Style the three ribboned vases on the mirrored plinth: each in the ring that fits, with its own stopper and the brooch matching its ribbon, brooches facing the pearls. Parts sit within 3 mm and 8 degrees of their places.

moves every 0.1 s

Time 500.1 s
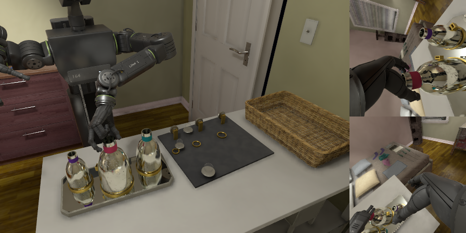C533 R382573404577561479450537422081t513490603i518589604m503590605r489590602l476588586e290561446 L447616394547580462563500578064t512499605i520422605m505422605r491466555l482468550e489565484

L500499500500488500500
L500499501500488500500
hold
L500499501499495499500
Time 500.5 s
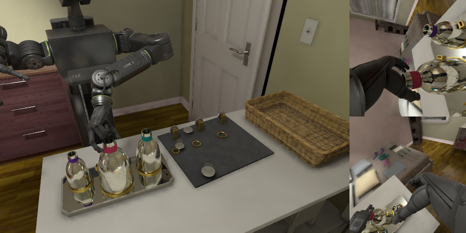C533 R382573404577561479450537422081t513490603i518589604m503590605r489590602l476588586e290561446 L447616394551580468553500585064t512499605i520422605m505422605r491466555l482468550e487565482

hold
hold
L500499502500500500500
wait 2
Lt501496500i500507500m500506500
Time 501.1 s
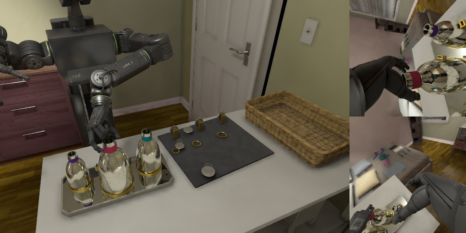C533 R382573404577561479450537422081t513490603i518589604m503590605r489590602l476588586e290561446 L447616394552579469551500586064t512499605i520423605m505423605r491466555l482468550e486565482

Lt501491500i500512500m500511500
Lt500490500i500513500m500512500
Lt500490500i500512500m500512500
Lt500491500i500505500m500505500
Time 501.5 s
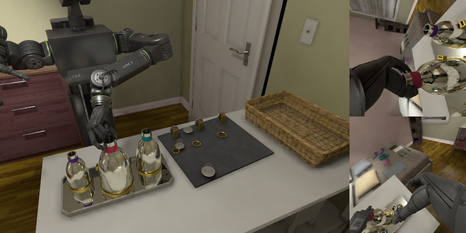C533 R382573404577561479450537422081t513490603i518589604m503590605r489590602l476588586e290561446 L447616394552579469551500586038t513488605i520438605m505437606r491466555l482468550e486565482

Lt500501500i499500500m500500499
Lt500495499i499502500m500502499r500500499l500499499
Lt501487498i499506499m500506498r500500497l500500498
Lt501483497i499509499m500509498l501500498
Li499508498l501500498
L501498501t501481496i499512498m500512498r500500498l501499498
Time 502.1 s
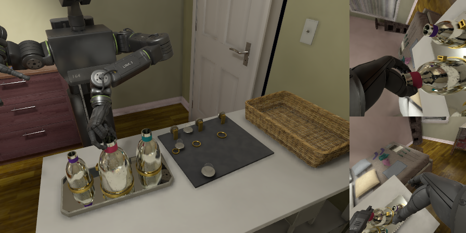C533 R382573404577561479450537422081t513490603i518589604m503590605r489590602l476588586e290561446 L447616394552579469551500586035t513485605i519438605m505437605r491466552l483467547e486565482

L501496501m500512497r500500498
L500494501r500500498l500500498
L500492502r500500498l500500498
hold
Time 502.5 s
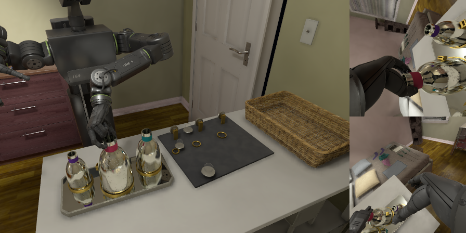C533 R382573404577561479450537422081t513490603i518589604m503590605r489590602l476588586e290561446 L447614393552579469552500586035t514486605i520439606m506438605r492466550l482467545e486565482

L500494502r500499498l500499498
hold
L500496502
hold
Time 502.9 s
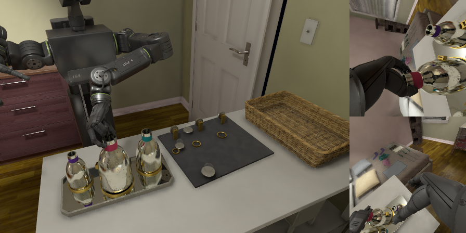C533 R382573404577561479450537422081t513490603i518589604m503590605r489590602l476588586e290561446 L447613394552579469552500586035t514486605i520439606m506438605r492465548l482466543e486564482

Lr500499499l500499499
L500498502500501500500
L500498502500505500500
L501498503500509500500
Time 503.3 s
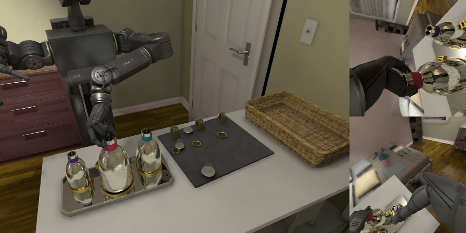C533 R382573404577561479450537422081t513490603i518589604m503590605r489590602l476588586e290561446 L447613394551579467554500584035t514486605i520439606m506438605r492465547l482465543e487564482

L501498503500512500500t499480495r500499499
L502498503500512500500e508498507
L501498503499513500500
L501498503499513500500
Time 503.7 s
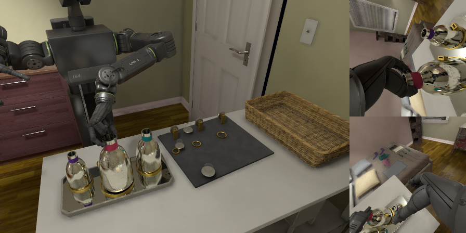C533 R382573404577561479450537422081t513490603i518589604m503590605r489590602l476588586e290561446 L447613394546579460566500575035t513486605i520439606m506438605r492464547l482465542e490564485

L501498503500513501500
L501498503500513501500
L502499502500515500500
L502499503500517500500
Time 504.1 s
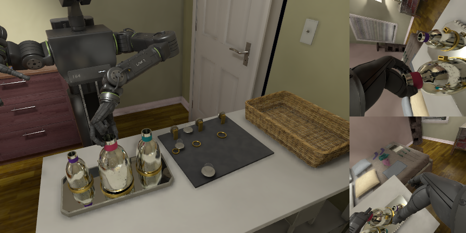C533 R382573404577561479450537422081t513490603i518589604m503590605r489590602l476588586e290562446 L447613394538580453578500563035t513486604i520439606m506438605r492464547l482465542e492564487

L502498503500520500500
L503497503500522500500
L502497503499524500500
L503498502499524500500
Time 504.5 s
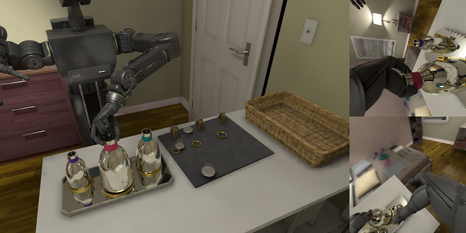C533 R382573404577561479450537422081t513490603i518589604m503590605r489590602l476588586e290562446 L448613394525580445591500541035t513486604i520439606m506438605r492464547l482465542e495566490

L503498502499523500500
L502499502500521500500
L502498503500518500500
L501498503500516501500
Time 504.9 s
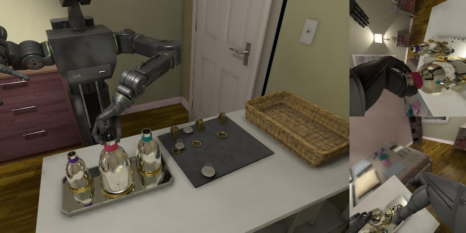C533 R382573404577561479450537422081t513490603i518589604m503590605r489590602l476588586e290562446 L448613394511580441598500518035t513486604i520439606m506438605r492464547l482465542e496574490

L501498503499514500500e498512497
L501498502499513500500
L501498502500513500500
L501498502500513500500
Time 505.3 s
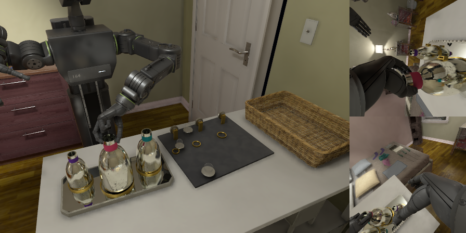C533 R382573404577561479450537422081t513490603i518589604m503590605r489590602l476588586e290562446 L448613394501580440600500502035t513486604i520439606m506438605r492464547l482465542e496578489

L502499502500513500500
L502499502499512500500
L501498502499508500500
L500498503500504500500
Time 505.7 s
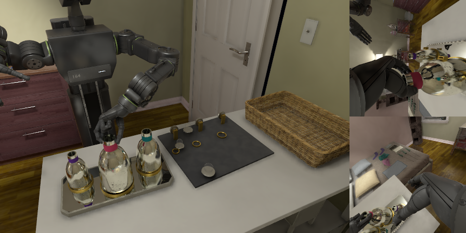C533 R382573404577561479450537422081t513490603i518589604m503590605r489590602l476588586e290562446 L448614394493579439599500489035t513486604i520439606m506438605r492464547l482465542e494580487

hold
hold
hold
L500499502
